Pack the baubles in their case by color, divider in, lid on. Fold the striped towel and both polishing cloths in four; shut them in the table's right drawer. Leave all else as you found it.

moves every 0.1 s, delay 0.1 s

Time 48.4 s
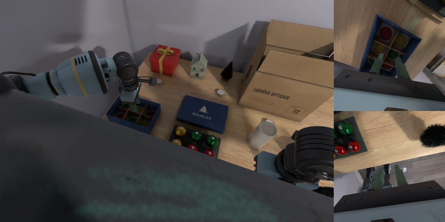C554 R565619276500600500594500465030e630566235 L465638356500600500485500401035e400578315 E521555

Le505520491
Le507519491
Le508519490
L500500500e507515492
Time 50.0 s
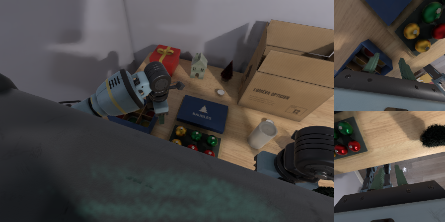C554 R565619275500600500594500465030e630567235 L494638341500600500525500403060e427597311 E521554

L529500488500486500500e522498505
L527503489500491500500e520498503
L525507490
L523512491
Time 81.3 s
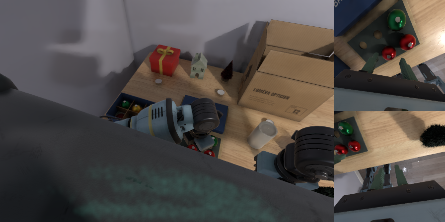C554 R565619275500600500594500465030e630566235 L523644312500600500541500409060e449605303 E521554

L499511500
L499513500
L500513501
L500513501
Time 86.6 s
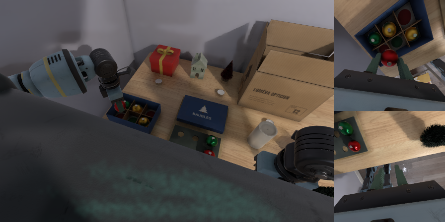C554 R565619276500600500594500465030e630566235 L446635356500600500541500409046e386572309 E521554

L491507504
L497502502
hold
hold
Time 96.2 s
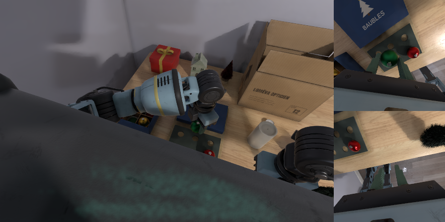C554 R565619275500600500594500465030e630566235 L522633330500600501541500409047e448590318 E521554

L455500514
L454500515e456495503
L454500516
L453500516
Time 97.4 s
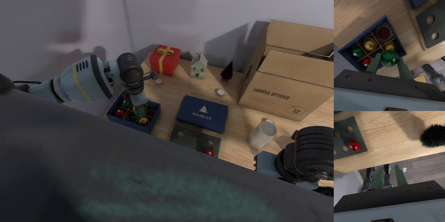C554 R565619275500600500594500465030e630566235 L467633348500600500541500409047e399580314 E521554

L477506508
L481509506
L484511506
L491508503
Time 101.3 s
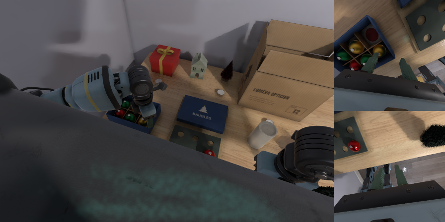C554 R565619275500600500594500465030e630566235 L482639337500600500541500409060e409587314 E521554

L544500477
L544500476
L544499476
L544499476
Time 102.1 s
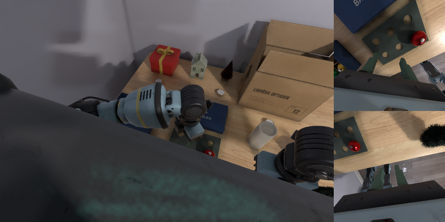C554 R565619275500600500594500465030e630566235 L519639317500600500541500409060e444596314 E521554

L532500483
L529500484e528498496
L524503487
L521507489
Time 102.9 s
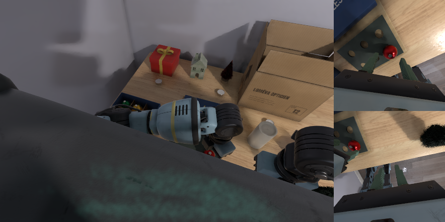C554 R565619275500600500594500465030e630567235 L538644307500600500541500409060e462597308 E521554

hold
hold
L500506500
L501511500
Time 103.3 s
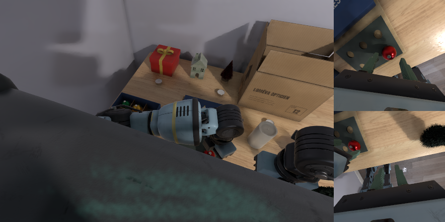C554 R565619275500600500594500465030e630566235 L538645307500600500541500409060e462597308 E521554

L501513499
L501513499
L501514499
L502512500
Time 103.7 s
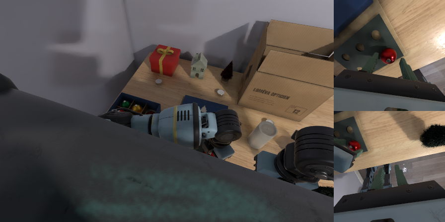C554 R565619275500600500594500465030e630566235 L539651306500600500541500409060e462599306 E521554

L501507500
L500502500
hold
hold
L500500500500500500497
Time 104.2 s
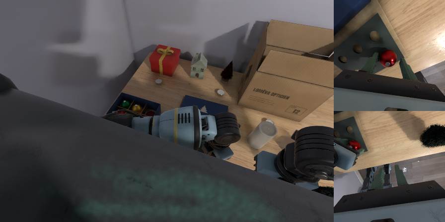C554 R565619275500600500594500465030e630566235 L539653306500600500541500409060e463599306 E521554

L500500500500500500496
L500500500500500500497
hold
L500500500500500500497
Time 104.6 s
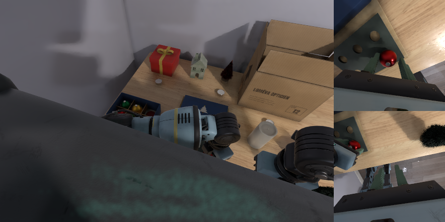C554 R565619275500600500594500465030e630566235 L539653306500600500541500409054e463599306 E521554

hold
L500500499500500500497
hold
L500501499500500500497
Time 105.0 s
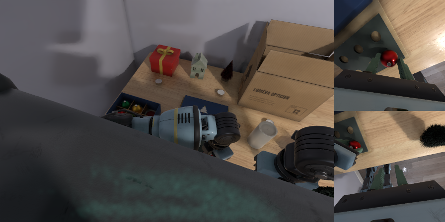C554 R565619275500600500594500465030e630566235 L539652306500600500541500409048e463599306 E521554

hold
hold
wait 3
L500492499
L500484499
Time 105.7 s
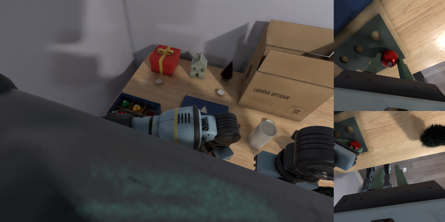C554 R565619275500600500594500465030e630567235 L539652306500600500541500409046e463599306 E521554

L500480501
L500481501
L500482501
L500482501
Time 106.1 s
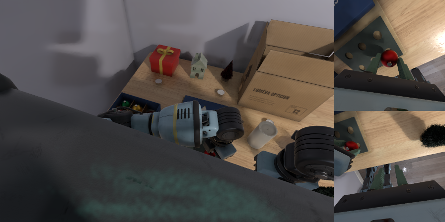C554 R565619275500600500594500465030e630566235 L539644306500600500541500409046e463597308 E521554

L496481504
L491481507
L485485512e487491514
L481489516e481485519
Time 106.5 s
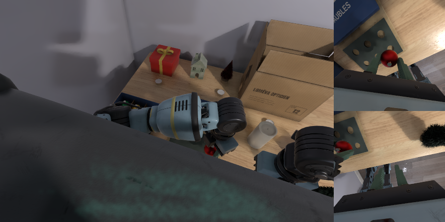C554 R565619275500600500594500465030e630567235 L536636309500600500541500409046e460594312 E521554

L478493519e477487517
L476497521
L473501523
L469500526
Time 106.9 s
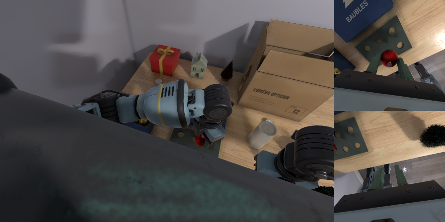C554 R565619276500600500594500465030e630567235 L526634317500600500541500409046e449590318 E521554

L466499529
L464500531
L463500532
L462500532
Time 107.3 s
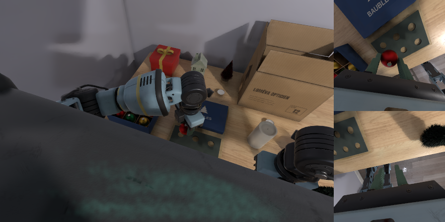C554 R565619276500600500594500465030e630566235 L511633330500600500541500409046e434588320 E521554

L463500532
L463501531
L466500529
L468500528
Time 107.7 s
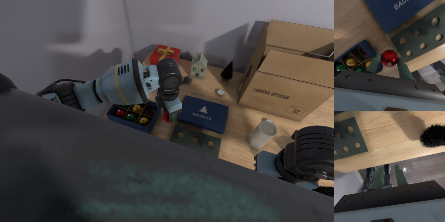C554 R565619276500600500594500465030e630566235 L495633344500600500541500409046e421584321 E521554

L472500525
L474501521
L479503518
L482506516
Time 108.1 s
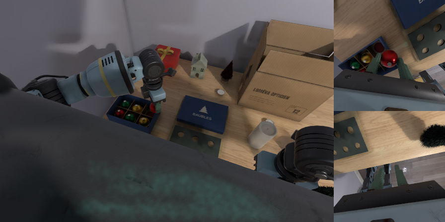C554 R565619276500600500594500465030e630566235 L483633354500600500541500409046e414581320 E521554

L484509513
L487510511
L493507506
hold
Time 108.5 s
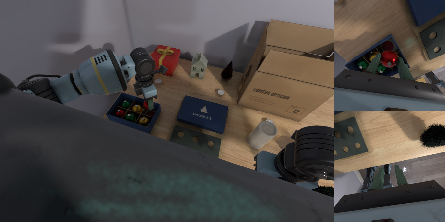C554 R565619276500600500594500465030e630566235 L477637360500600500541500409046e412581320 E521554

hold
L500500500
L499502500
L499510501e500500501
L500519501
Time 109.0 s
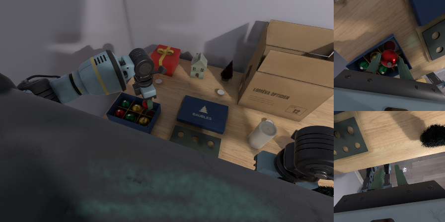C554 R565619276500600500594500465030e630567235 L477638360500600500541500409046e412581320 E521554

L500520501
L501517501
L500514500
L500511499
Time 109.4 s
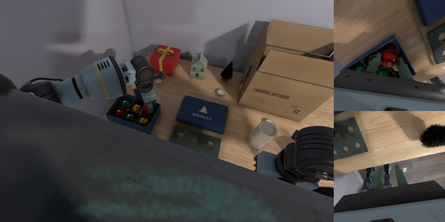C554 R565619275500600500594500465030e630566235 L477646360500600500541500409046e413584319 E521554

L500509500
L500508501
L500506500
L500503500
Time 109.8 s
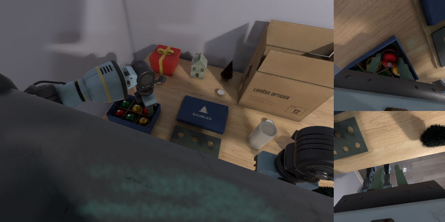C554 R565619275500600500594500465030e630566235 L477650360500600500541500409046e414585318 E521554

L500502500
hold
hold
hold
L500500500500500500506
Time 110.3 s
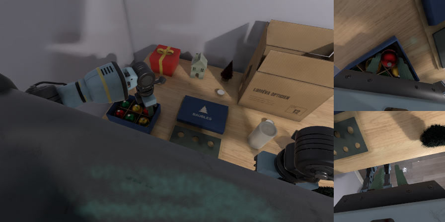C554 R565619275500600500594500465030e630566235 L477651360500600500541500409046e414585318 E521554

hold
hold
hold
hold
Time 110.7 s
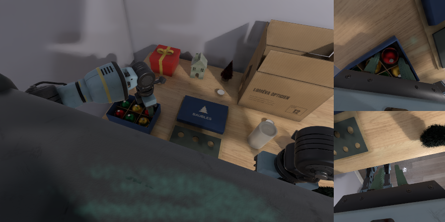C554 R565619275500600500594500465030e630566235 L477651360500600500541500409052e414585318 E521554

hold
L500492500
L500484500
L500481500
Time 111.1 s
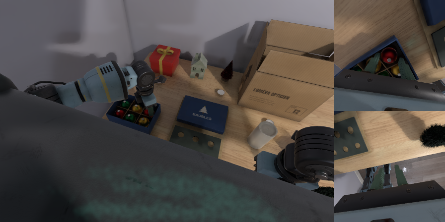C554 R565619275500600500594500465030e630566235 L477647360500600500541500409052e413584318 E521555

L500481500500501500508
L500481501500507500500
L501481501500513500507
L502482501500516500500
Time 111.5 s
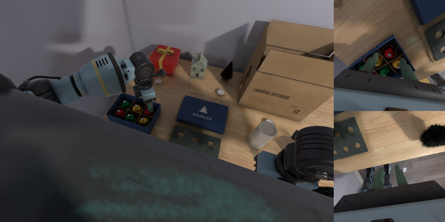C554 R565619275500600500594500465030e630566235 L477639360500600500531500405067e412581320 E521554

L502481502500516501508
L503481503500516501500
L504481504500516500507
L505481504500516500500
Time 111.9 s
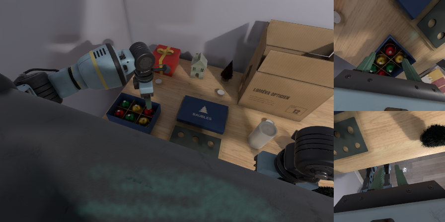C554 R565619275500600500594500465030e630566235 L478631361500600500507500400082e412577322 E521554

L505481504500516500508
L506480505500516500500
L506482505500514500500
L504489503500509500500
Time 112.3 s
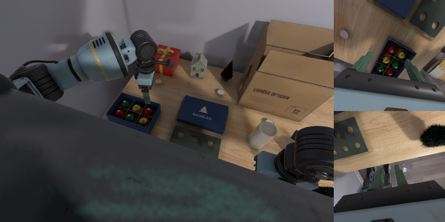C554 R565619275500600500594500465030e630566235 L481622363500600500484500401090e415573325 E521554

hold
L500500500
hold
B500499501
B499496511
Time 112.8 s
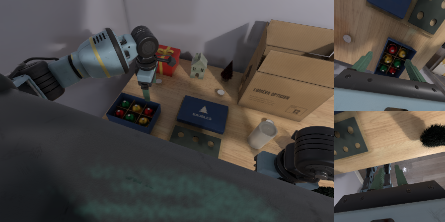C554 R565619275500600500594500465030e630566235 L481621364500600500481500402090e415572325 E521554

B499491528
B499485545
B498481554
B498481554
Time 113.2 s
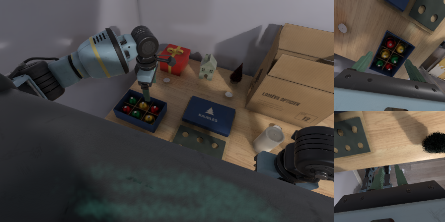C554 R565619275500600500594500465030e630566235 L481622364500600500481500402090e415572325 E521555

B498485544
B499491528
hold
hold
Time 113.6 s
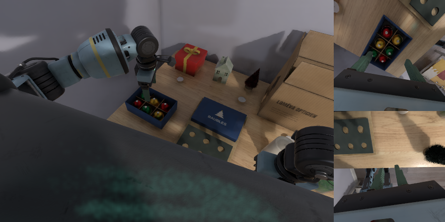C554 R565619275500600500594500465030e630566235 L481621364500600500481500402090e415572326 E521554

hold
hold
hold
hold
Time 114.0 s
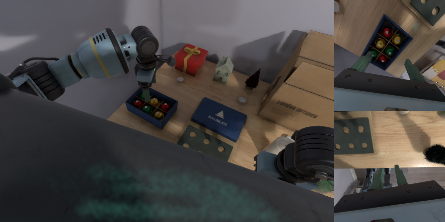C554 R565619275500600500594500465030e630566235 L481621364500600500481500402090e415572325 E521554

hold
L500501500
R499506499499500500500e500510501 L500509499499500500500e501512500
R499516498498500501500e501526502 L499520497498500501500e502528501
R499524498e502538504 L499527497498500501500e501539503
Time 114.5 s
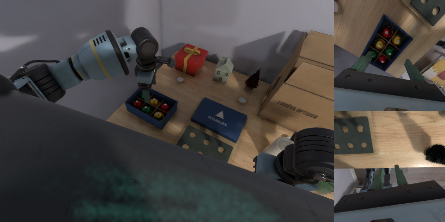C554 R563621272499600498594500465030e629570232 L480624360499600498481498402090e415576323 E521554

R500521500e502539506 L500521500e499538505
R501513502e502533507 L500510503502500499500e499531505
R501505503502500499500e501520505 L500500504503500499500e500520503
R501499502502500499500e500507502 L501495503e502507501
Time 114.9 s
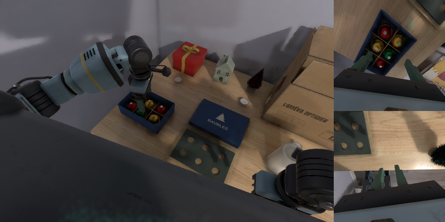C554 R560618263500600499594500465030e626574225 L476621351500600500481500402090e410581315 E521555

hold
hold
hold
hold
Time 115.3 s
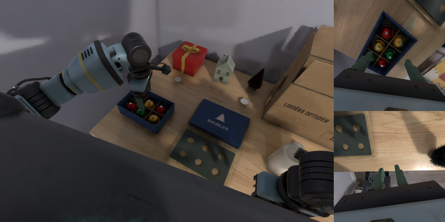C554 R560618263500600500594500465030e626574225 L476620352500600500481500402090e411581315 E521554

Re502495502
Re505486505
Re506479508
Re506477508
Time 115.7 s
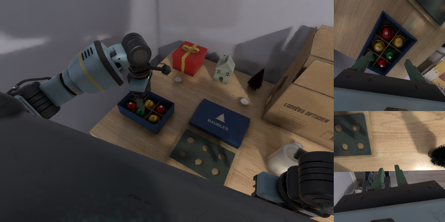C554 R560618263500600500594500465030e628569227 L476620352500600500481500402090e411581315 E521554

Re505477508
R500500500500500500500e505477508
R501500500e504477509
Re503477509
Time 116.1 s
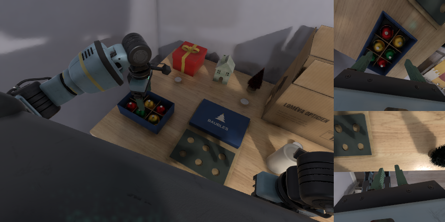C554 R560618263500600500594500465030e630559231 L476620352500600500481500402090e411581315 E521554

Re502477508
Re500476509 L500499500
Re500476509
R501500500500500500500e499479508
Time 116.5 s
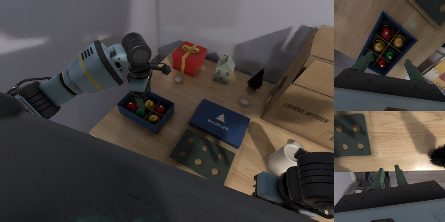C554 R560618263500600500594500465030e630549235 L476620352500600500481500402090e411581315 E521554

Re499488504
R500500500
hold
hold
hold
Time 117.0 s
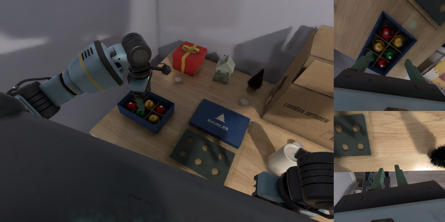C554 R560618263500600500594500465030e630546236 L476620352500600500481500402090e411581315 E521554

R504500522503502498495 L519501502500503500500
R508500543506504497490 L538501504500507500500
R510501549507504497500 L546501506500509500500
R510501547507504497495e492496516 L544502506500508500500
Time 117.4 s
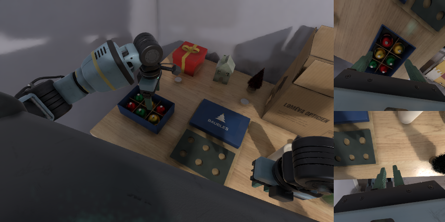C554 R563618278504600507592499460020e628546240 L489621353500600500473500404090e423581318 E521554

R509500544507505496500 L540503504501508500500
R509499543508505496495 L537504504501509500500
R509499540508504497500 L534504505501509500500
R510500537507504497500 L532505504500508500500
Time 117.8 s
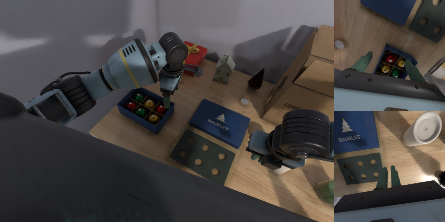C554 R567617296510598517589499454010e624544247 L506622355500600500461500408090e439579320 E521554

R510500535507505497500 L529505503500508500500
R510500532507505496490 L526504503501508500500
R510500528507504496500 L521505503501508500500
R511500525507504497500 L518506503500508500500
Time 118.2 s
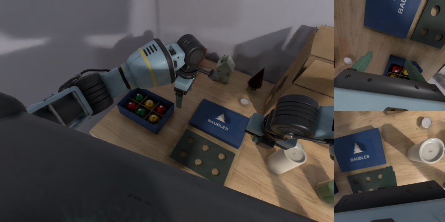C554 R572618310516595525585499448000e621545251 L517624357499600500450500414090e450577320 E521554

R511502522505502498500e496499505 L515506503500505499500
R510505520 L514507503
R510509518 L512508503
R509514516 L511509502
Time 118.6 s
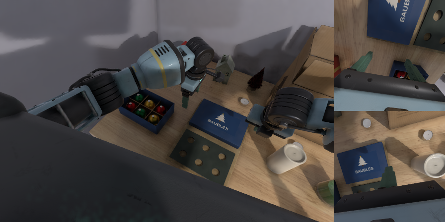C554 R577620319519594529584500446000e620546253 L523628358500600500446500416090e457576319 E521554

R509517515 L510510502
R508519514 L508511502
R507521512 L506512502
R505520510 L503511501
